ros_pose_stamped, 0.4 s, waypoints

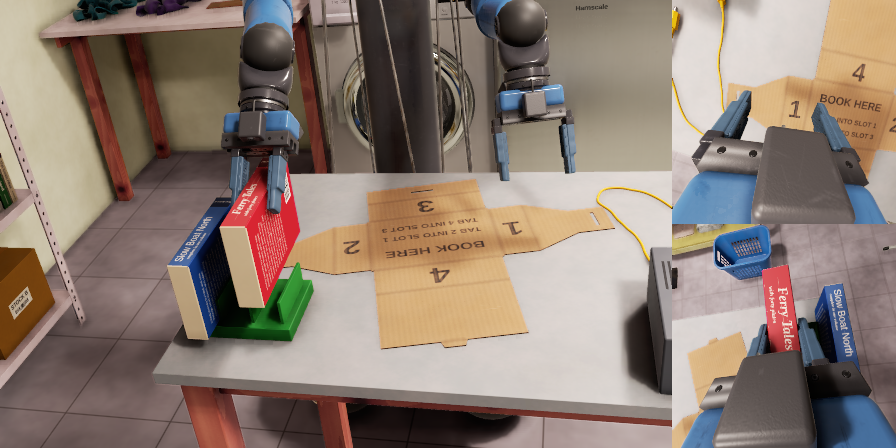R 791 -63 192, 71 -1 -71, -2 -100 0, 40. L 555 305 107, 46 9 -88, 20 -98 0, 88. Base. Camera 1681 292 700, -83 -23 -51, -19 97 -13
right_pose: {position: {x: 0.7908, y: -0.0631, z: 0.1922}, orientation: {x: 0.924, y: -0.008, z: 0.383, w: 0.002}}
right_gripper: {position: 0.0400}
left_pose: {position: {x: 0.5553, y: 0.3051, z: 0.1070}, orientation: {x: -0.966, y: -0.098, z: -0.240, w: 0.024}}
left_gripper: {position: 0.0880}
base: {forward: 0.0000, left: 0.0000, turn_left: 0.000}

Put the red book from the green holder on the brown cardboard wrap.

right_pose: {position: {x: 0.7912, y: -0.0633, z: 0.2215}, orientation: {x: 0.923, y: -0.008, z: 0.385, w: 0.001}}
right_gripper: {position: 0.0009}
left_pose: {position: {x: 0.5557, y: 0.3053, z: 0.1352}, orientation: {x: -0.966, y: -0.098, z: -0.240, w: 0.024}}
base: {forward: 0.0000, left: 0.0001, turn_left: 0.000}
